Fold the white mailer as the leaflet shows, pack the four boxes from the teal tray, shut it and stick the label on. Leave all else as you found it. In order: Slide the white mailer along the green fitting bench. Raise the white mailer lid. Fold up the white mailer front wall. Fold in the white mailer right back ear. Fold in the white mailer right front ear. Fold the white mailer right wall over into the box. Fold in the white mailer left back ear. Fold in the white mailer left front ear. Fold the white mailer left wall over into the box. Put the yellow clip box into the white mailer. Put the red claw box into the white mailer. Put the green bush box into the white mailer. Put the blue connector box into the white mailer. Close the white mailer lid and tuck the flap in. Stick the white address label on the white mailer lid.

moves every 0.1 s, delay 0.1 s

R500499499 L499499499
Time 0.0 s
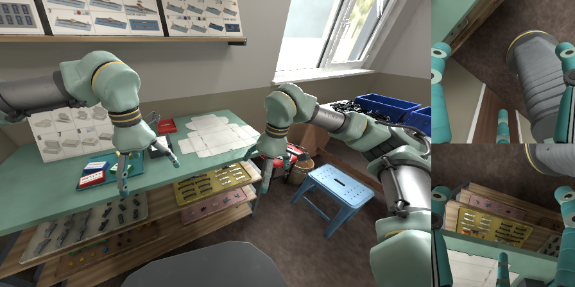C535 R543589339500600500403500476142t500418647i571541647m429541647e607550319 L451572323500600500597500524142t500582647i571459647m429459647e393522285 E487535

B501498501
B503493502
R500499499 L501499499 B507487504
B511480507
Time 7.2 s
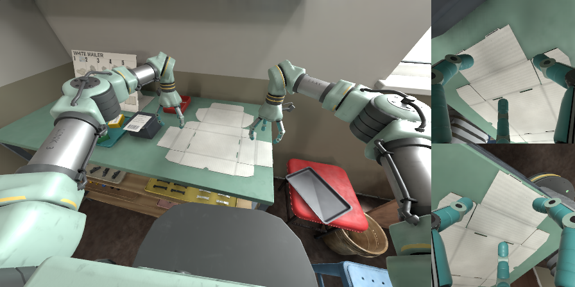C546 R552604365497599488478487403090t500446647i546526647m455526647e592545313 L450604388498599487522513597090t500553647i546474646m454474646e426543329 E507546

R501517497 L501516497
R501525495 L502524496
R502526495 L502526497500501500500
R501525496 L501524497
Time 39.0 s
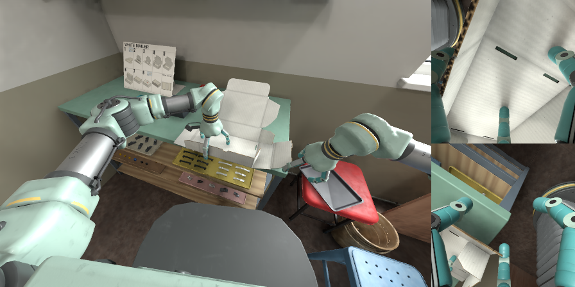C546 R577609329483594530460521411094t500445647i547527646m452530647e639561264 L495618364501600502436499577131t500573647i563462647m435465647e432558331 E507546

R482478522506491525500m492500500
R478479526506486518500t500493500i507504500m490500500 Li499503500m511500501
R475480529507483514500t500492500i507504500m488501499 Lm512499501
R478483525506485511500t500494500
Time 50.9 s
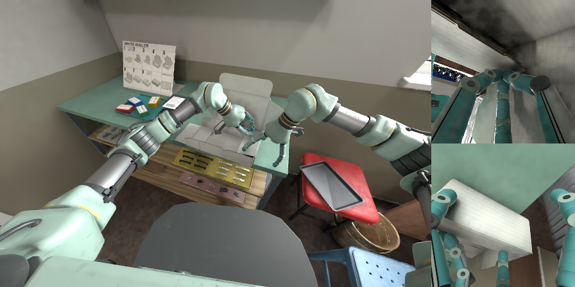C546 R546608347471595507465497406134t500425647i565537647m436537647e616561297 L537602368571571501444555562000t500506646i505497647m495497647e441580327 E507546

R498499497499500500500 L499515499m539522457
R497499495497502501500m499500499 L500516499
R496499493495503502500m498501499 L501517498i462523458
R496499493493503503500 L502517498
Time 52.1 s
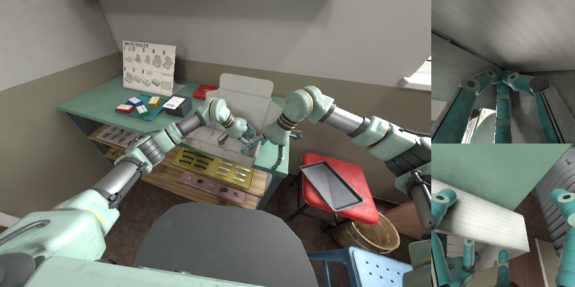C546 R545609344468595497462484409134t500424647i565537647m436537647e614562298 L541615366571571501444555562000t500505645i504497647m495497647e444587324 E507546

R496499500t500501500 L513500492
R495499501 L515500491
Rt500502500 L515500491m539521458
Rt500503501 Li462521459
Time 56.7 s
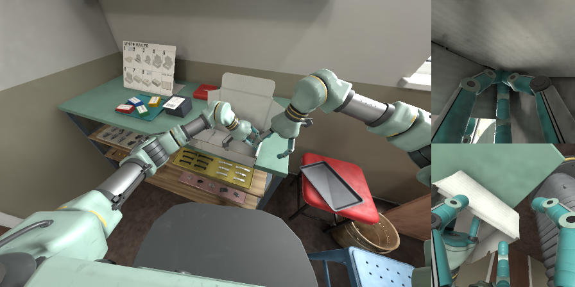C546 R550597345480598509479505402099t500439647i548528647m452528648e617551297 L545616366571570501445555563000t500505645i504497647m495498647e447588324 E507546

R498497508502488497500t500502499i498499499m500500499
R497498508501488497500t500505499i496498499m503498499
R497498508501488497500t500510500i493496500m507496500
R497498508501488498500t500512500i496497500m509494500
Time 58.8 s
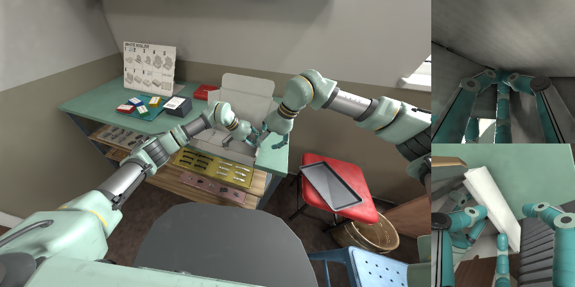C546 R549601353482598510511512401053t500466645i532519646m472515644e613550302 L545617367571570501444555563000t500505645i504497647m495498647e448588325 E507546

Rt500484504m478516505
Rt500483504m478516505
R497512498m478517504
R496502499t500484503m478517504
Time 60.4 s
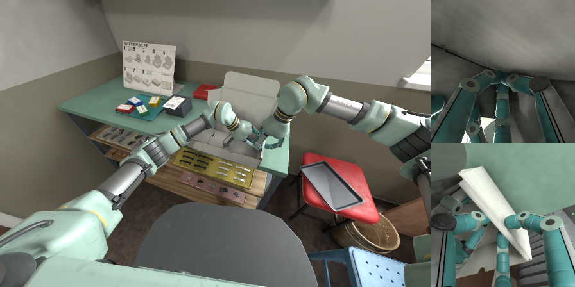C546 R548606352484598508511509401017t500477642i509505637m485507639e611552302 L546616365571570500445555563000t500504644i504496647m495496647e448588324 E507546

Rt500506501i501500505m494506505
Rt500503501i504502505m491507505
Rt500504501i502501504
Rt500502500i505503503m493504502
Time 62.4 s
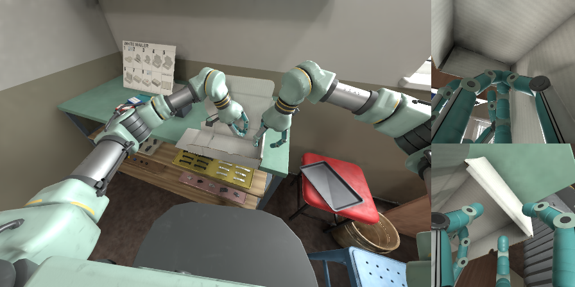C546 R546593349484598507502508400060t500461646i533519647m467519647e610544302 L524596362546589496448531579000t500505645i504497647m495497647e438561331 E507546

L450493506513531512500t500511501i508496499m493496499
R498497499500502500500t500497500i503502500m497502500 L446497510513533510500t500506502i504498500m497498500
R493499501498511498500m496502500 L445498510513534509500t500511501i510494500m490494500
R488499503496522497500m497502500 L445498510512534509500t500504501i505497501m495497501
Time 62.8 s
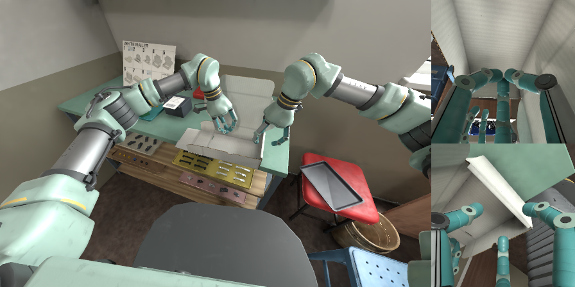C546 R545592349484599507497507400064t500460646i535520647m466520647e610544302 L508594365532594496476513596007t500513647i510494646m491495647e430551330 E507546

R484500505494531495500t500495500i505503500m495503500 L446498509511535509500t500510500i511494500m489494500
R481500507493535495500t500497500i503502500m497502500 L446498510510535509500t500503500i503498500m497498500
R481500507493537495500t500493500i507504500m493504500 L446499510509535509500t500510500i509495500m491495500
R481500507494537495500t500497500i503502500m497501500 L446499510508535509500t500502500i503499500m497498500
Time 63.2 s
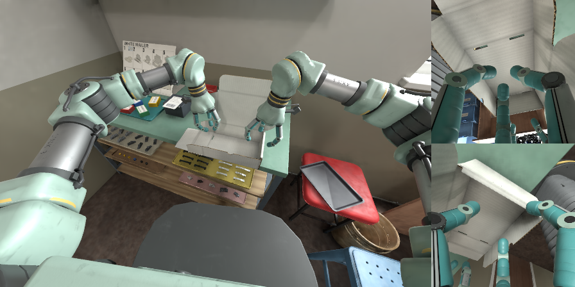C546 R540592351491600504462500408074t500455646i539522647m461523647e602543307 L490594368521598496514501599024t500521647i517490646m483490647e421544328 E507546

R481500507495537494500t500492500i507504500m493504500 L446498509507536509500t500510500i509495500m491494500
R482500506496536494500 L448498509506535509500t500515500i514492500m486492500
R487500504497527495500 L462498506504526507500t500521500i519489500m481489500
R493499502 L479499503502515505500
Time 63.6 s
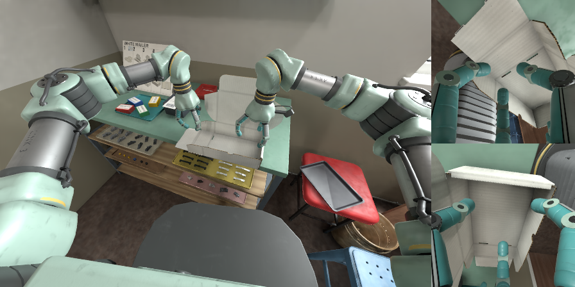C546 R535593353499600500429499429088t500448646i545526647m455526647e593542312 L473594371511599497550497587056t500537647i531483647m469482647e415539325 E507546

R498499500
hold
hold
L500498499
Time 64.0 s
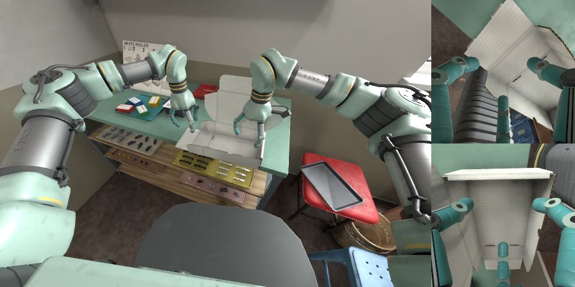C546 R534593354500600500426500433089t500448646i545526647m455526647e591542313 L471594371508600497555498584074t500545647i539478646m461477647e415538325 E507546

hold
hold
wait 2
R502499498 L502499498
hold
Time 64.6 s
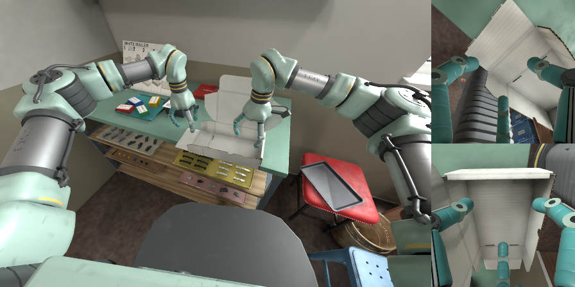C546 R534593354500600500426500433089t500448646i545526647m454526647e591542313 L471594372508600497554498584075t500545647i539477646m461477647e415538325 E507546

hold
R501498498
hold
hold
hold
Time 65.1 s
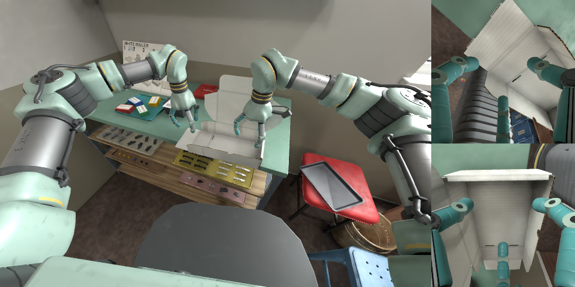C546 R535592353500600500426500433089t500448646i545526647m454526647e592542312 L471594371508600497554498584075t500545647i539477646m461477647e415538325 E507546

hold
B500501499
R500499500 L500498498 B500502497
R500499500500499500500 L499498498500499500500 B499504495
R499499501 L498498497500498500500 B499506493
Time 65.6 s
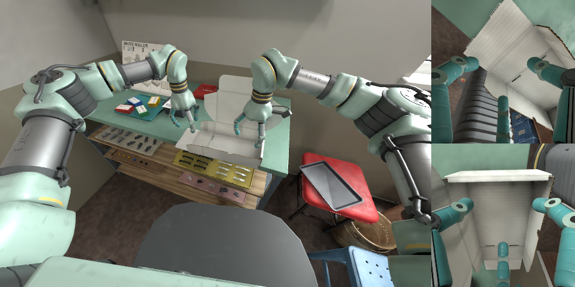C546 R535593353500600500426500433089t500448646i545526647m454526647e591542312 L471594371508600497554498584075t500545647i539477646m461477647e414538324 E507546

R499499501500498500500 L498498496 B499507492
R499499502501497500500 L497499496500497500500 B500509490
R499499503500497500500 L498499496500497500500 B499510488
R499499503500497500500 L497499496500496500500 B499511486
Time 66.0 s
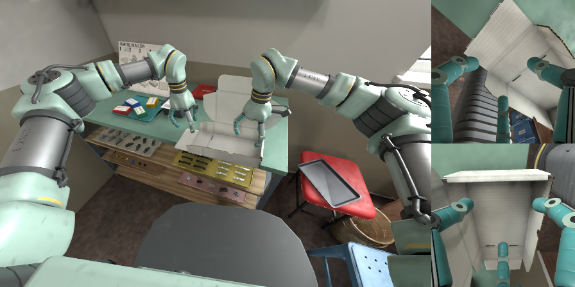C546 R535593354500600500428500431089t500448646i545526647m454526647e591541313 L471594371508600497552498585075t500545647i539477646m461477647e414538324 E507546

R499498503500496500500 L497499494500496500500 B499512486
R499498503501496500500 L497498493500496500500 B499514484
R499499504500495500500 L496499494500496500500 B499515483
R498499504500495500500 L496499494500495500500e496507499 B499515482
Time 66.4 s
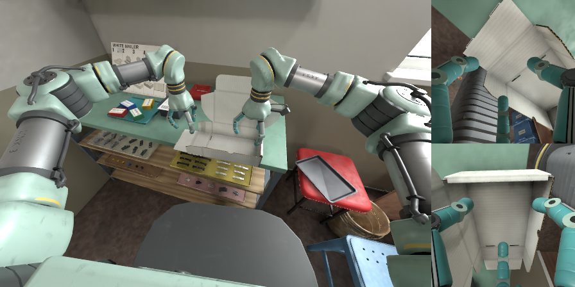C546 R534593356500600500431500428089t500448646i545526647m454526647e590541313 L470594369508600498548498588075t500545647i539477646m461477647e412538323 E507546

R498499504500495500500 L496499493500495500500 B499515482
R499499504500495500500 L497499493500495500500 B498516481
R499498504500495500500 L497498493501495500500 B498517480
R498498504501495500500 L496499492500495500500 B499517480
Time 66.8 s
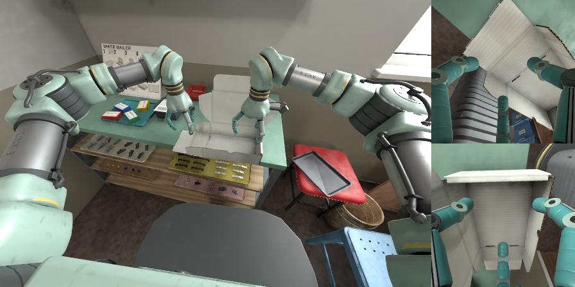C546 R534593357500600500435500424089t500448646i545526647m454526647e588540314 L468594367508600498543498590075t500545647i539477646m461477647e409540322 E507546

R498498505501495500500 L496499492500495500500 B499517480
R498499506500495500500 L497499493500495500500 B499516480
R498499505500495500500 L497498493500495500500 B499516481
R499499504500495500500 L497498493500495500500 B499516482
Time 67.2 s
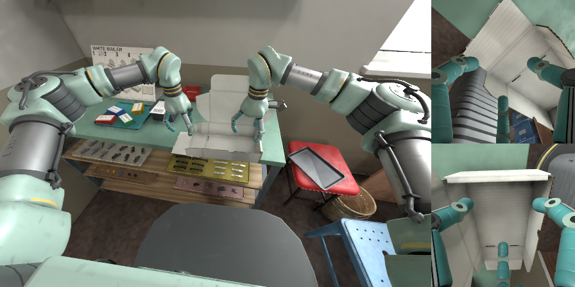C546 R533592360500600500440500420089t500448646i545526647m454526647e587540314 L467594365509600499538498593075t500545647i539477646m461477647e407540322 E507546

R498499503500495500500 L497499493500495500500 B498515482
R498498503500495500500 L497499493500495500500 B498514483
R499498503500496500500 L499499493500495500500 B499513484
R499499503501496500500 L499498493500496500500 B499512485
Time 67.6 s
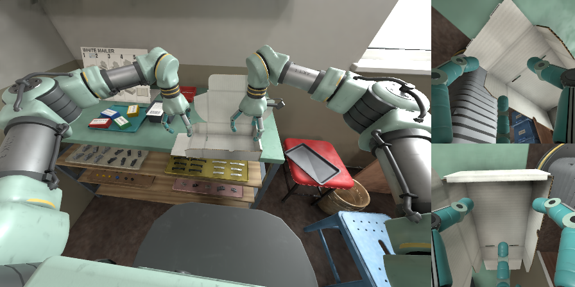C546 R532592361500600500444500417089t500448646i545526647m454526647e585539315 L466594363509600500532497595075t500545647i539477646m461477647e405541321 E507546

R499500503500496500500 L499499494500496500500 B499511487
R499500502 L499498494500497500500 B499510488
R499499501500497500500 L499498495500497500500 B500509490
R500499501 L499499496 B500508491
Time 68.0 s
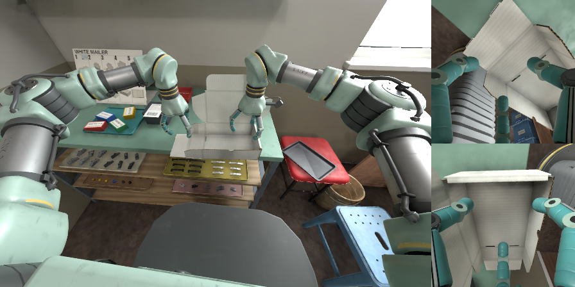C546 R532593362500600500447500415089t500448646i545526647m454526647e584539315 L466594362509600500529498596075t500545647i539477646m461477647e404541320 E507546

R500499501500498500500 L500499497500498500500 B499506493
R500499501 L500499497 B499504495
hold
R501498499
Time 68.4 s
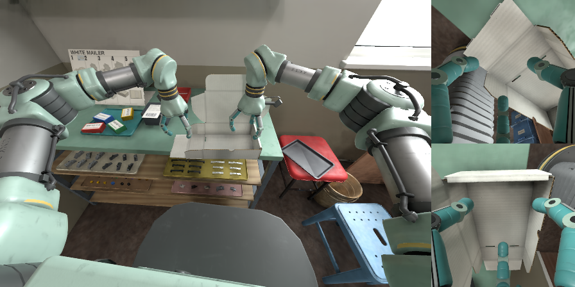C546 R531593363500600500449500414089t500448646i545526647m454526647e583539315 L465594361509600500527498596075t500545647i539477646m461477647e404541320 E507546

hold
hold
hold
R501503500500499500500 L490506504501507492500
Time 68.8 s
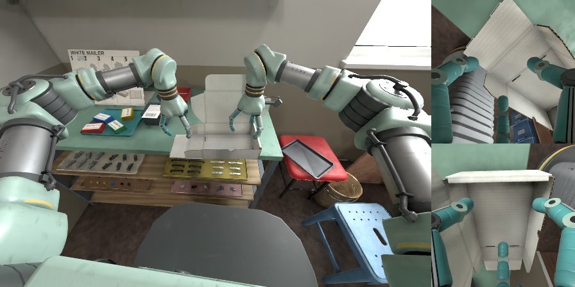C546 R531593363500600500449500414089t500448646i545526647m454526647e583539315 L465594361509600500527498596075t500545647i539477646m461477647e403541320 E507546

R502510502501498500500 L480513510503514485500
R502526503 L472522518504518480500
R500540502500498500500 L472527526505518480500
R500551500 L480530535504513485500
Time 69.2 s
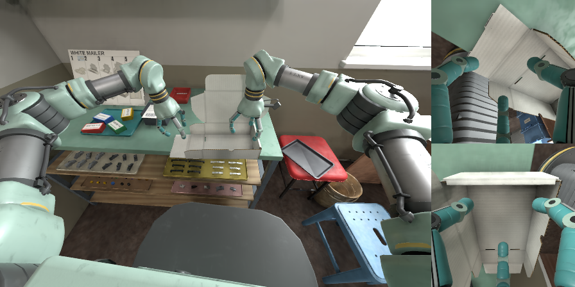C546 R532599364500600500450500413089t500448646i545526647m454526647e583543316 L459600366527596500542488590075t500545647i539477646m461477647e395549315 E507546

R501553499 L490530540
R502544498 L498521531
R502532498 L501511516501501499500
R501522498 L500503505
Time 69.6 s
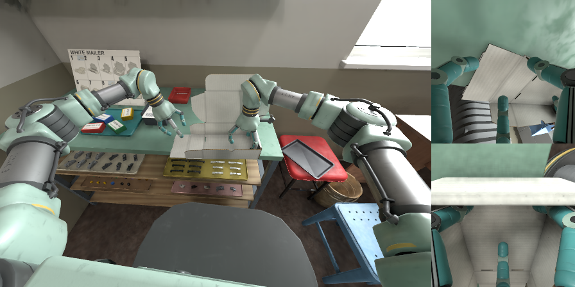C546 R532615364500600499451500413089t500448646i545526647m454526647e583553316 L456608377534594500546484587075t500545647i539477646m461477647e398554317 E507546

R500517498
R500512498
hold
hold
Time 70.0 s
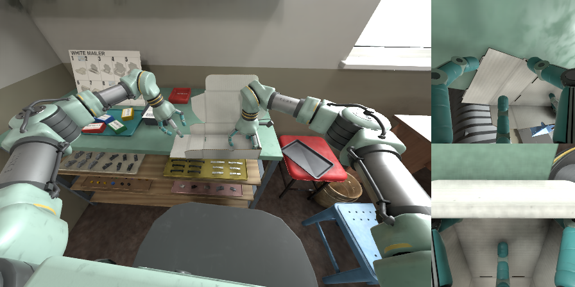C546 R532617365500600500451500413089t500447646i546525646m455525646e583555317 L456608378534594500546483587075t500545647i539477646m461477647e399555318 E507546

Ri499502501m498502501
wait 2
Rt500499501i499502502
hold
Rt500498501m497502502 L502499500
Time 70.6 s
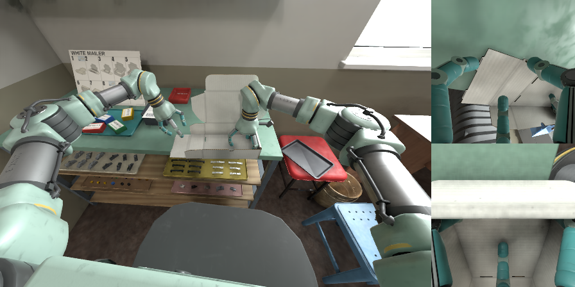C546 R532617365500600500451500413089t500448647i546526646m455526646e583555317 L456609378534594500546483587075t500545647i539477646m461477647e399555318 E507546

L502499501
hold
Rt500498500
hold
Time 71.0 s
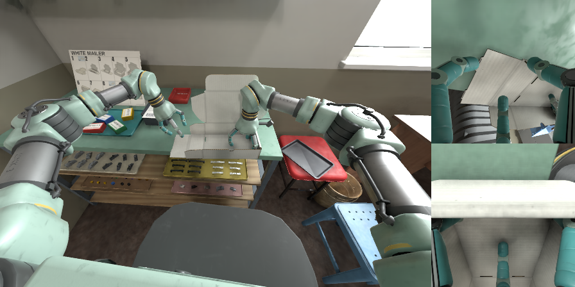C546 R532616365499600500451499413089t500447647i546526646m455526647e583555317 L456609378534594500546483587075t500545647i539477646m461477647e399555318 E507546

Ri499503502m496503501
Rt500498500
Rm495503501 L509499499
Rt500498500 L523499499
Ri498503501 L533499494
L533499484
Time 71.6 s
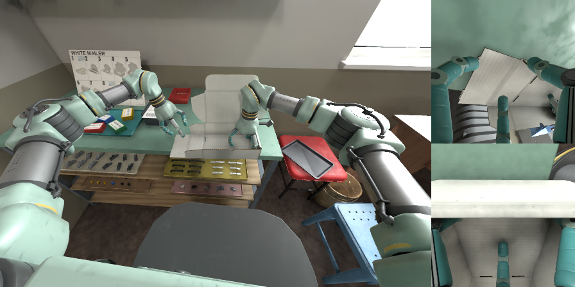C546 R532616365500600499451499413090t500446647i546526647m455526647e583554317 L460609378534594500546483587075t500545647i539477646m461477647e402555320 E507546

Rm494504501 L528499473
L523499465
L524499463
L531499467
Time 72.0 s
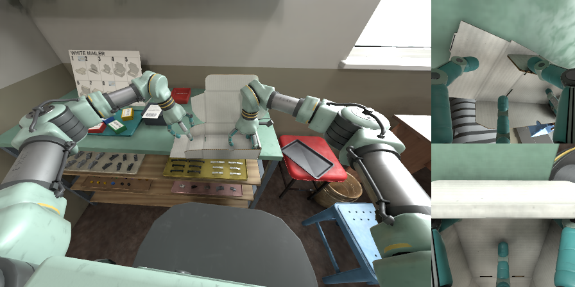C546 R532616365500600499451499413090t500446647i546526647m455526647e583554317 L469608370534594501546483587075t500546647i539477646m461477647e400556319 E507546

Rt500500499m494504501 L538501477503500500500
L543503489508499500500
Rm493504501 L544504502513498500500
Rt500501500 L541505515516497500500
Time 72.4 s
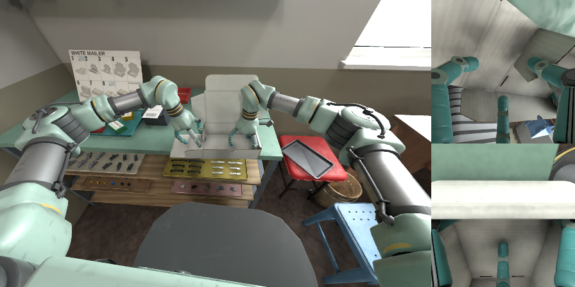C546 R532616365499600499451499413090t500446646i546527647m455526647e583554317 L481609363534594506545479586075t500545647i539477646m461477647e404558321 E507546

Rm493504500 L533504518515497499500
Ri499503500 L520502513t500501500
hold
L503499502502500500500t500502500
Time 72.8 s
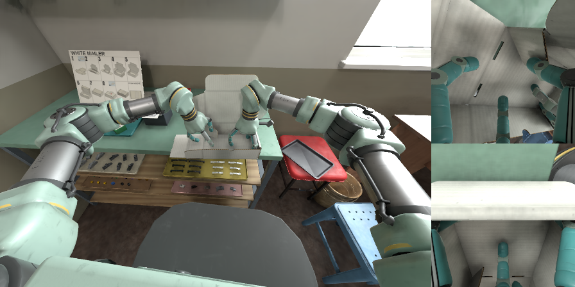C546 R532617365499600499451499413090t500447646i545527646m454527646e583555317 L490610369534592520543466584074t500544647i539477646m461477647e409560323 E507546

Ri500502501 L501499501
Rt500500501
L497490498499500500500t500502500
L493473493498501500500
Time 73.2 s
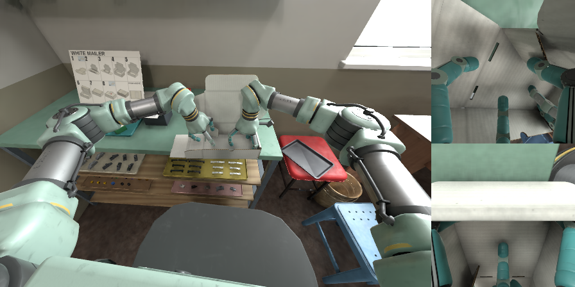C546 R532617365499600499451499413090t500447646i545527646m454527646e583555317 L491610369534592521543465583075t500545646i539477646m461477647e409560324 E507546

L484461485495501500500
Ri500502502m493503501 L474461477492502500500
L465468470488502500500
Ri501502502 L459475466487502500500t500499500
